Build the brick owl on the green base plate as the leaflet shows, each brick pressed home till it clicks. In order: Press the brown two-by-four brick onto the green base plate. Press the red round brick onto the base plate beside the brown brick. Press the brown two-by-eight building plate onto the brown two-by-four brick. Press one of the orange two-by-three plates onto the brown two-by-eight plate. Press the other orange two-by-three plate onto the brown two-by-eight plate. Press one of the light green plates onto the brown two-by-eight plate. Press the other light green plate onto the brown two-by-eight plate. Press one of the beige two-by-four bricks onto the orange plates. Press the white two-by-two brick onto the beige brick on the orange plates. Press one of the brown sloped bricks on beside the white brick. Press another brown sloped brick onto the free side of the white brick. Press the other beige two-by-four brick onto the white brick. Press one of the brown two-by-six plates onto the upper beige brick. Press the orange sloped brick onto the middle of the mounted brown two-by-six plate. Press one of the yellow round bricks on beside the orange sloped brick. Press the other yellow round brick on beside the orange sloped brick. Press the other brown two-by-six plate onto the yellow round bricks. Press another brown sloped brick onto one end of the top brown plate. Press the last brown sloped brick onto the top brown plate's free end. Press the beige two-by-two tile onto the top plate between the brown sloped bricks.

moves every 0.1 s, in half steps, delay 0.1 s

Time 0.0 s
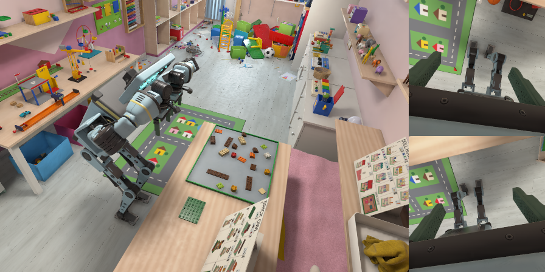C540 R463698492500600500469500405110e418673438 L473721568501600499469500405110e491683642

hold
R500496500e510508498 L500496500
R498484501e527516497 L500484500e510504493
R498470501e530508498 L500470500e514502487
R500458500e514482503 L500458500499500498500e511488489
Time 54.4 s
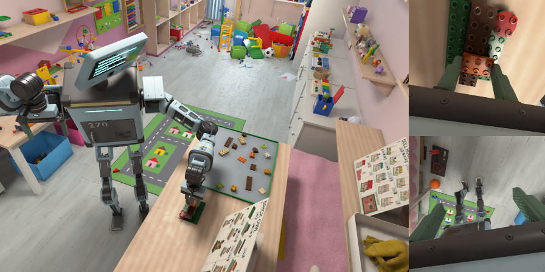C540 R364665430500600500402500478110e297646443 L506759427501600499406501533047e520709503

hold
L499508503
L499500503503500501513
hold
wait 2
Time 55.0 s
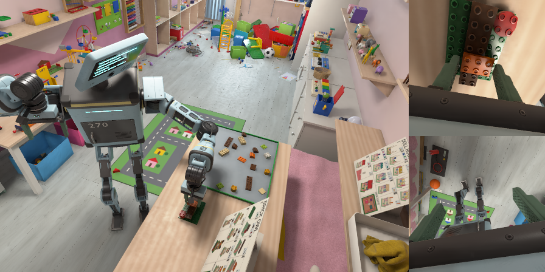C540 R364665430500600500402500478110e298646443 L506760427500600500406500533060e520709503

L500494500
L500476500
L502458503e509478504
L512452521500502500500
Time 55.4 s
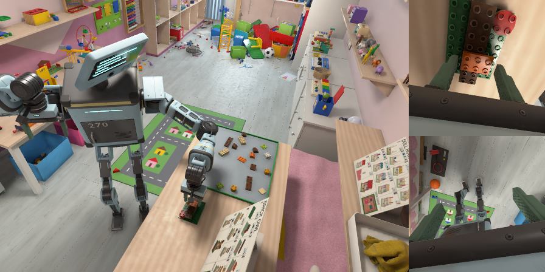C540 R364665430500600500402500478110e297646443 L506757427500600501406500533060e520708503

L522456543500504500500
L535470567500504500500
L544486588501506502500
L548496599501506502500
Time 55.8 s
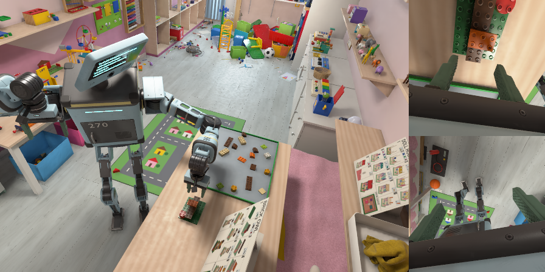C540 R364665430500600500402500478110e298646443 L511748436501600500406500535060e525703511

L548500599500506500500
L548502599500508500500
L548502599501508502500
L550502598501508502500
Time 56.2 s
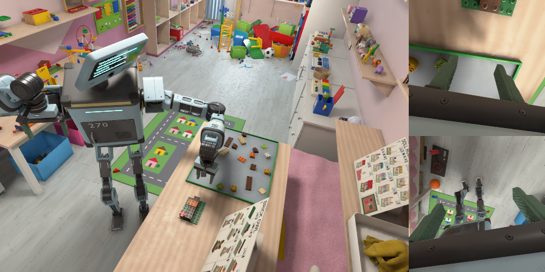C540 R364665430500600500402500478110e298646443 L521748457500600500408501540060e531695534

L549502596500508500500
L547500597500508500500
L548500599501508502500
L547502597501508502500e475442574
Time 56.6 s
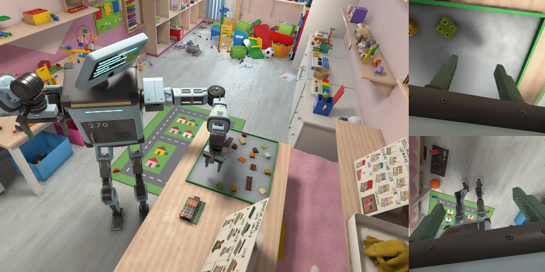C540 R364665430500600500402500478110e298646443 L532748478500600500411501546060e530681554

L550502598500506500500e470446569
L549500596500506500500e469452563
L550500598502508499500e468458557
L549500596500508500500
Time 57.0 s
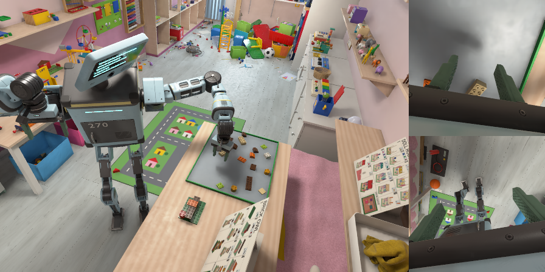C540 R364665430500600500402500478110e298646443 L543749499500600500414500551060e524669570

L546504596500506500500
L547506593500506500500
L543514586502506499500
L530522561502504499500
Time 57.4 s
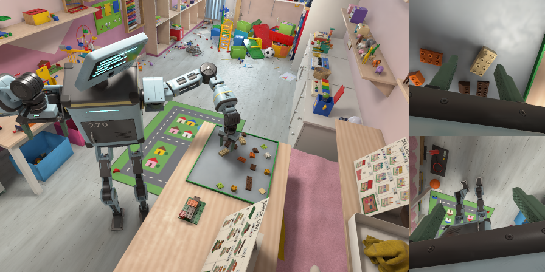C540 R364665430500600500402500478110e297646443 L554749520500600500417500555060e517662579

L516526532500502500500
L507518512
hold
hold
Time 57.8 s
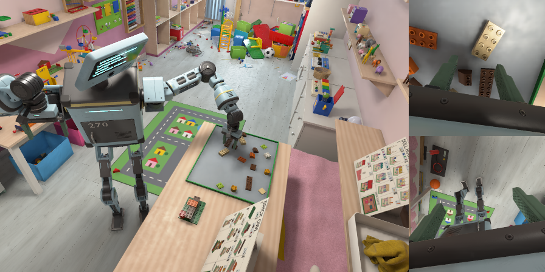C540 R364665430500600500402500478110e297646443 L558754528500600500418500557060e516662581

hold
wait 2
L499502498
hold
L499500498
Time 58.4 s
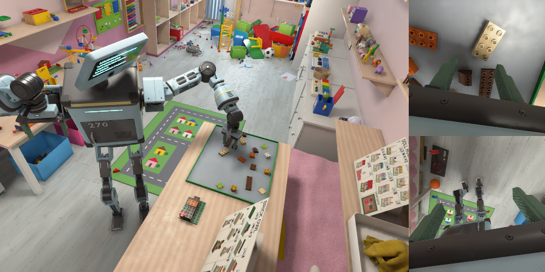C540 R364665430500600500402500478110e297646443 L558754528500600500418500557060e516662581

hold
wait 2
B504505499
B511513498
B518521496
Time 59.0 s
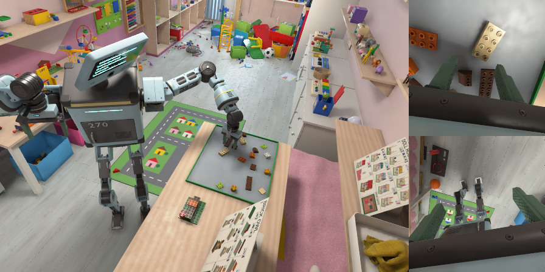C540 R364665430500600500402500478110e298646442 L558754528500600500418500557060e517662581

B524526495
B525528495
B524527496
B520522496
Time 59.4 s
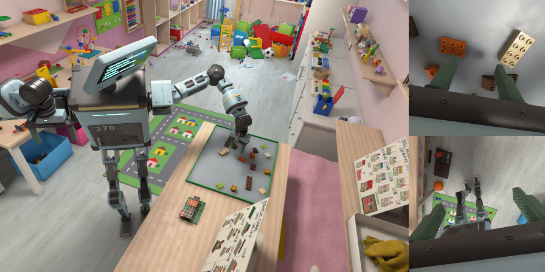C540 R376665423500600500402500480110e309646437 L571754518500600500418500558060e529662572

B513515497
B505506499
hold
hold
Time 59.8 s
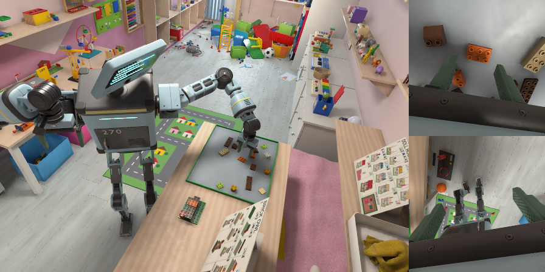C540 R383666418499600500402499480110e316646433 L579755512500600500419500559060e538662566

hold
hold
hold
hold
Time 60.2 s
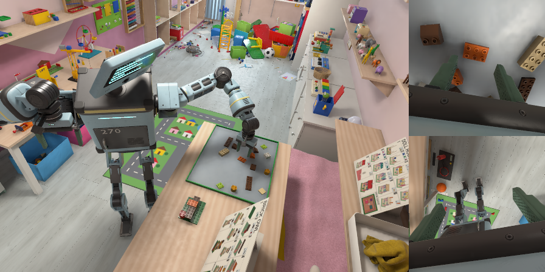C540 R382665419500600500402500480110e316646433 L578754513500600500419500558060e537662567

hold
L500516500
L501532497500502500500
L501542497
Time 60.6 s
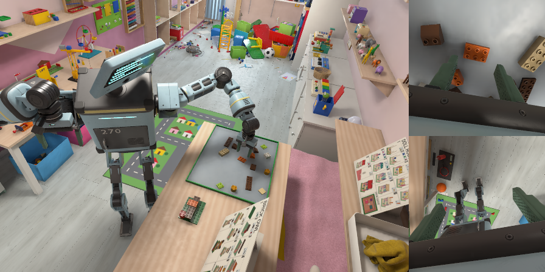C540 R382665419500600500402500480110e316646433 L578755513500600500419500559060e538663566

L500542500
L499536503
L500528500
L500518500
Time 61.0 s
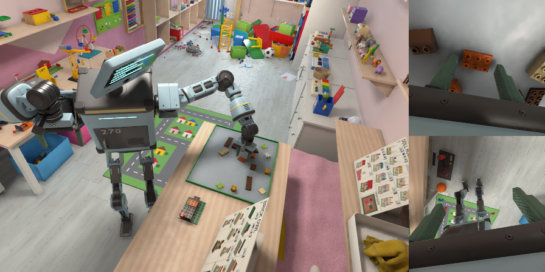C540 R382665419500600500402500480110e316646433 L578764512500600500419500559060e540665564

L500510500
hold
hold
L500500500500500500460
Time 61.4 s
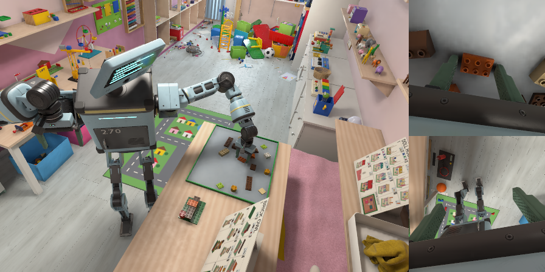C540 R382665419500600500402500480110e316646433 L578767512500600500419500559060e541666563

L500500500500500500460
L500500500500500500460
L500500500500500500490
L500500500500500500490
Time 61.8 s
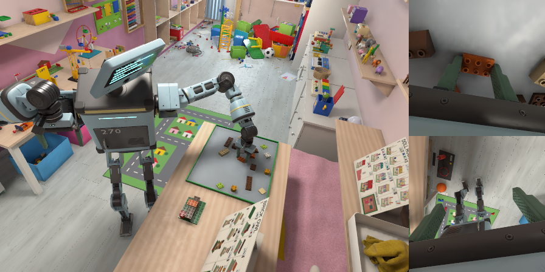C540 R382665419500600500402500480110e316646433 L578767512500600500419500559047e541666563

L500500500500500500490
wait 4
L500476500
L499454498
L492442491
L482444478500498500500
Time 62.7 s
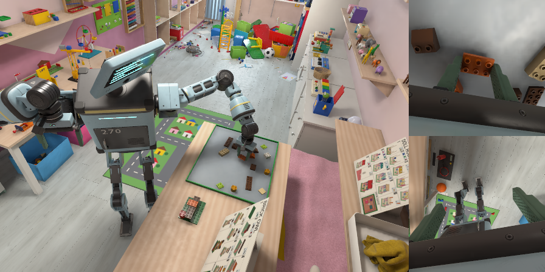C540 R382665419500600500402500480110e316646433 L578760512500600500419500559047e539664564

L465456456500496500500
L449472433501494502500
L439486420501492502500e518514476
L434494416500492500500e522524471
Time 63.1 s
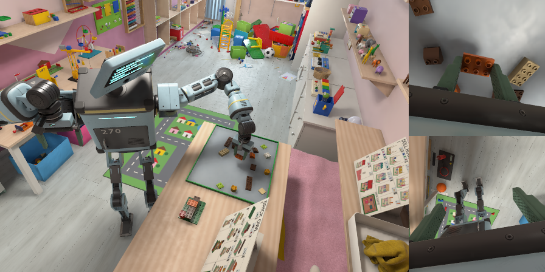C540 R382665419500600500402500480110e316646433 L569752501500600500417500556047e539662564

L433498414500494500500
L434498416500494500500
L434498416500492500500
L434498416498490501500
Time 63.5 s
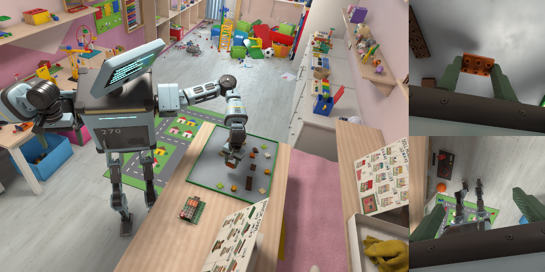C540 R382665419500600500402500480110e316646433 L555751483501600501415500552047e544668556

L433498414498492501500
L434498416500492500500
L434498416500492500500
L434498416500492500500
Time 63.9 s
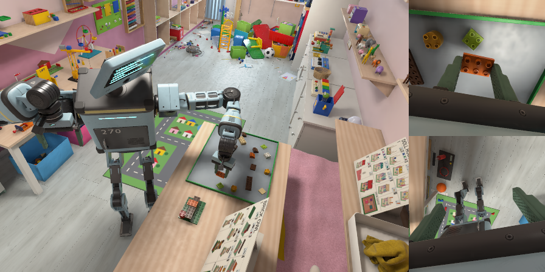C540 R382665419500600500402500480110e316646433 L540750465500600500411500546047e550679542

L433498414500492500500
L434498416500492500500
L434496416499492498500e490556399
L433496414499492498500e482546397
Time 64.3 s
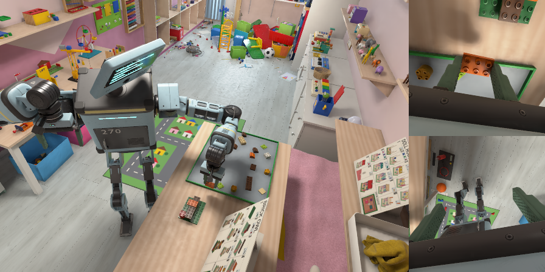C540 R382665419500600500402500480110e316646433 L526750447500600500409500540047e551695522

L433498414500492500500
L435500417500494500500
L436506419498494501500
L444510428497494499500
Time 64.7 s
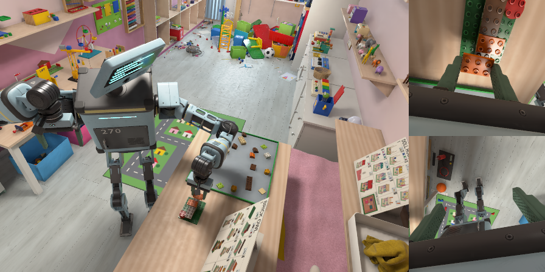C540 R382665419500600500402500480110e316646433 L511749429500600501407500535047e545704500

L461520449
L479526473500498500500
L492518491
hold
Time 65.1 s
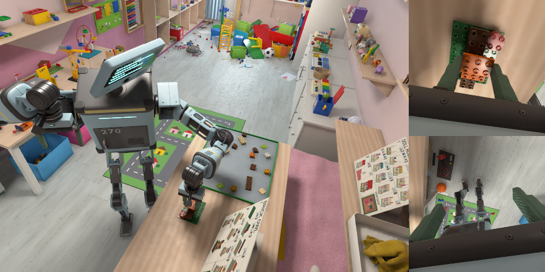C540 R382665419500600500402500480110e316646433 L504754419500600500406500533047e538709488

hold
hold
L499504498
L497508499
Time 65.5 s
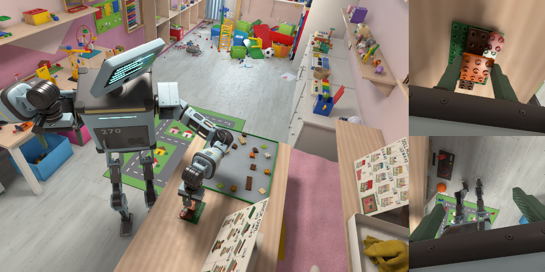C540 R382665419500600500402500480110e316646433 L504754419500600500406500533047e538709487

L498516501
L500518500
L500516500
L500510500
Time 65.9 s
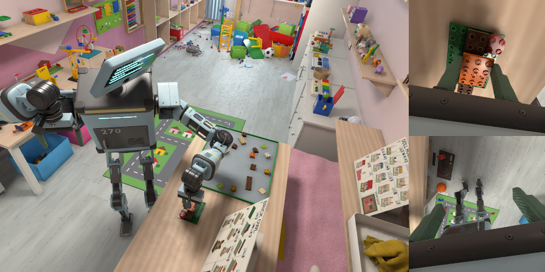C540 R382665419500600500402500480110e316646433 L504757419500600500406500533047e538711488

hold
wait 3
L501500502
L501502502
hold
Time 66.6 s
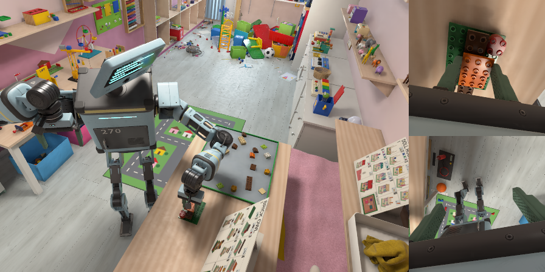C540 R382665419500600500402500480110e316646433 L504758419500600500406500533047e538711488

L500504500
L500506500
L500510500
L500514500
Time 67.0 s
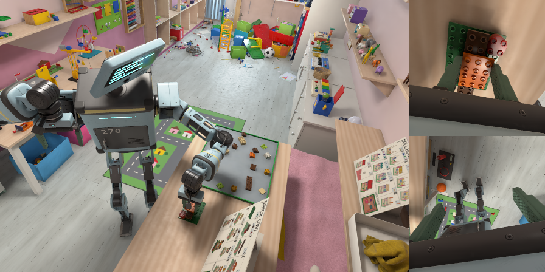C540 R382665419500600500402500480110e316646433 L504759419500600500406500533047e538711488

L500520500
L500522500
L500518500
hold
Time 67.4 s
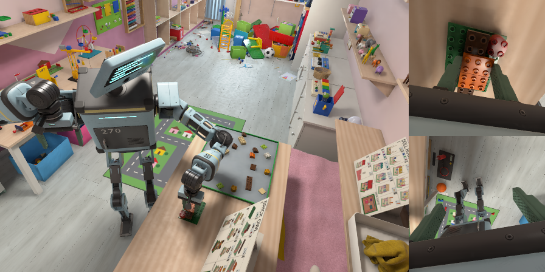C540 R382665419500600500402500480110e316646433 L504760419500600500406500533047e538712488

hold
L500510500
L500502500500500500513
L500500500
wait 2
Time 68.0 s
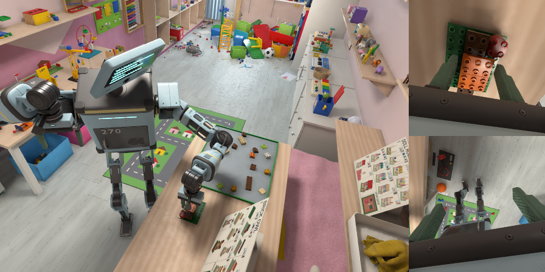C540 R382665419500600500402500480110e316646433 L504760419500600500406500533060e538712488

L500494500
L501476502
L505456504500504500484
L517450518500512500500
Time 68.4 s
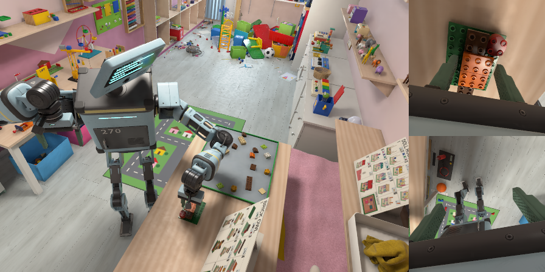C540 R382665419500600500402500480110e316646433 L504757419500600500406500533060e538711488

L536458537503518501500
L556472560501526502500
L569488575500532500500
L576498583500534500500
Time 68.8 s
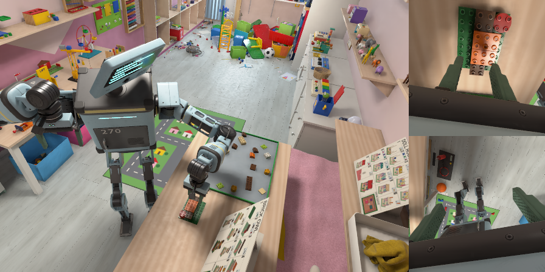C540 R382665419500600500402500480110e316646433 L511748427500600500411500545044e544706496

L576500583500536500500
L575502581501536502500
L575504581501536502500
L574508579500534500500
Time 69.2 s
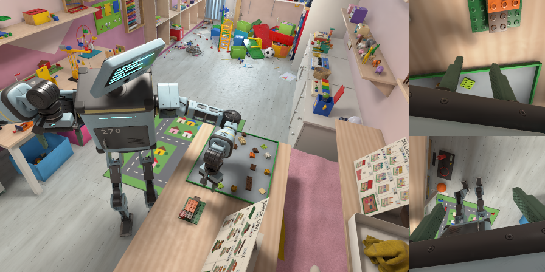C540 R382665419500600500402500480110e316646433 L528748444500600500426500567044e551696518

L568514573500530500500
L546522552500520500500
L525528527500512500500
L511520510
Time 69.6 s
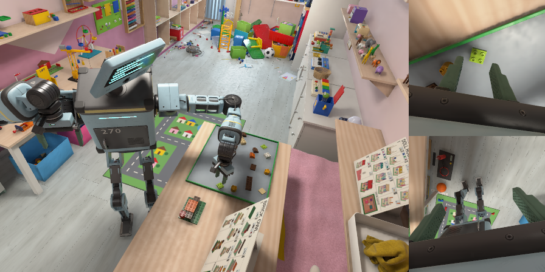C540 R382665419500600500402500480110e316646433 L542751459500600499441501581044e551685535

hold
hold
hold
L497518502
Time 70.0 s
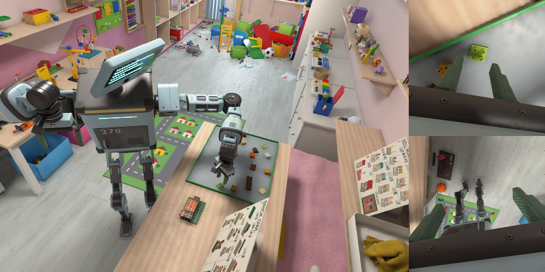C540 R382665419500600500402500480110e316646433 L543754461500600499443500582044e551684536

L495536503
L497546502
L500544500
L500536500
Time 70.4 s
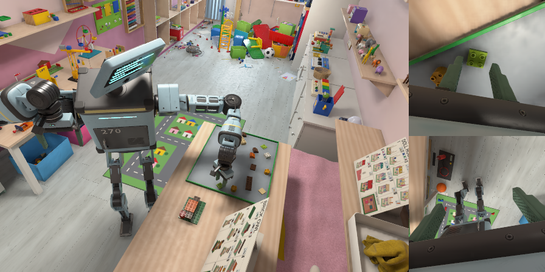C540 R382665419500600500402500480110e316646433 L542761461500600500443500582044e551686535

L500526500
L500518500
L500510500
hold
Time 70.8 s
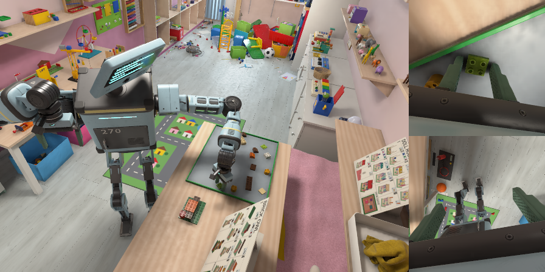C540 R382665419500600500402500480110e316646433 L542767461500600500443500582044e551688534

hold
L500500500500502500460
L500500500500502500460
L500500500500500500460
hold
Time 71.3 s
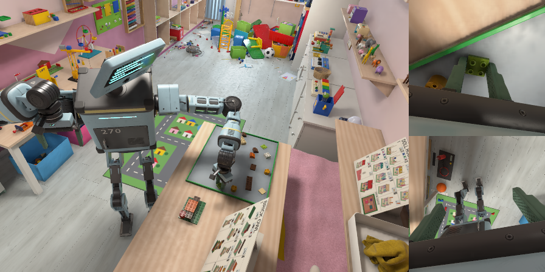C540 R382665419500600500402500480110e316646433 L542767461500600500444500583031e551688534

hold
hold
L500476500
L499452498500498500500
L493438492502490499500
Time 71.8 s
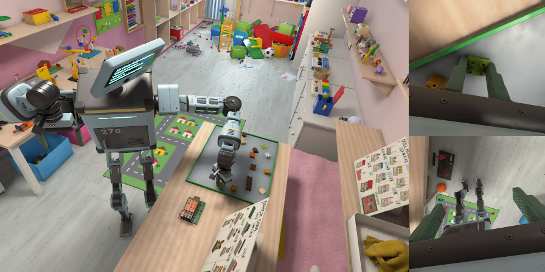C540 R382665419500600500402500480110e316646433 L542765461500600500444500583031e551687534

L482436485502482499500
L466450469500474500500
L448470454500470500500
L438484446500466500500e501542439
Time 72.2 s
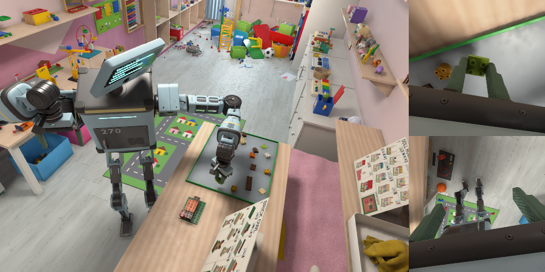C540 R382665419500600500402500480110e316646433 L538752457500600500434501575031e551687533

L436490442500464500500e497540428
L435494441500464500500
L433498442500464500500
L434506443500466500500
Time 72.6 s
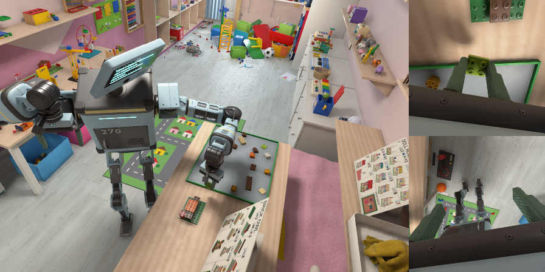C540 R382665419500600500402500480110e316646433 L525749445500600500417500555031e551696518

L438512446500468500500
L454522462500476500500
L474526480500486500500
L491518493
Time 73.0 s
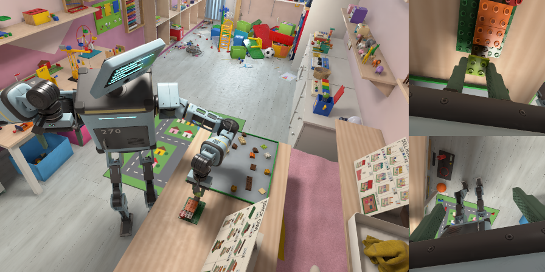C540 R382665419500600500402500480110e316646433 L512752435500600500406500535031e546704503

hold
hold
hold
L501512502
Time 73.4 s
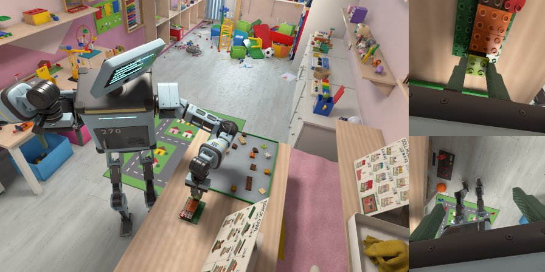C540 R382665419500600500402500480110e316646433 L511754434500600500406500533031e546706502

L502522503
L503520501
L502510499
L500506500
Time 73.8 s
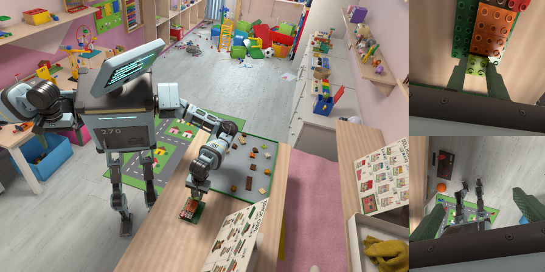C540 R382665419500600500402500480110e316646433 L511758434500600500406500533031e546707503

L498502501
hold
hold
L501500497
hold
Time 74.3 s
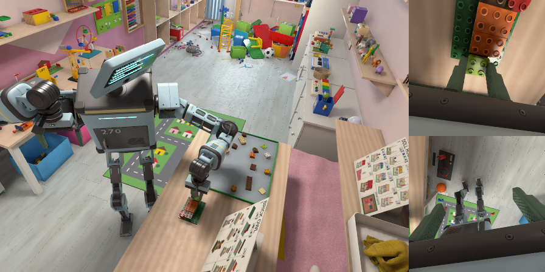C540 R382665419500600500402500480110e316646433 L511758434500600500406500533031e546707503

hold
L500504500
L500506500
L500508500
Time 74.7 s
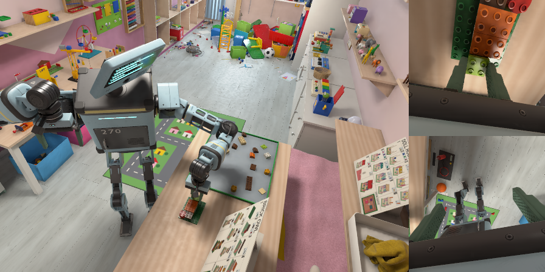C540 R382665419500600500402500480110e316646433 L511758434500600500406500533031e545707503

L500510500
L500514500
L500520500
L500524500
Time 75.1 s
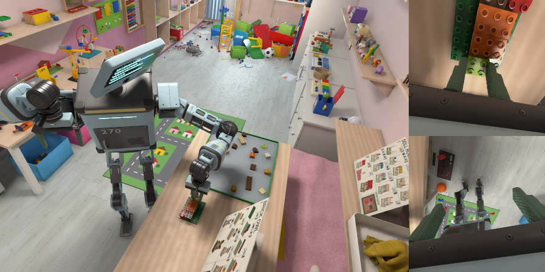C540 R382665419500600500402500480110e316646433 L511759434500600499406500533031e545707503

L500526500
hold
L500516500
hold
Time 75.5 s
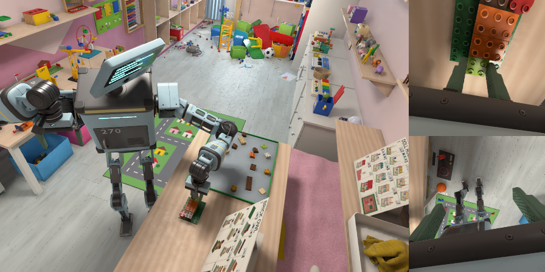C540 R382665419500600500402500480110e316646433 L511760434500600499406501533031e545708503

hold
L500508500
L500502500501500502513
L500500500
hold
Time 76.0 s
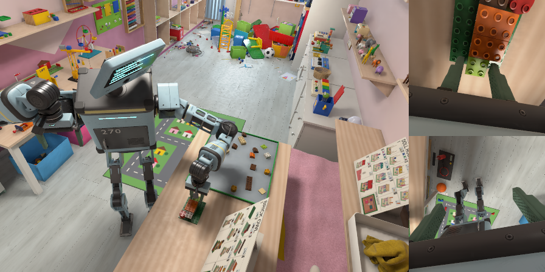C540 R382665419500600500402500480110e316646433 L511760434500600500406500533044e545708503

hold
L500496500
L500476500
L504456502500498500500
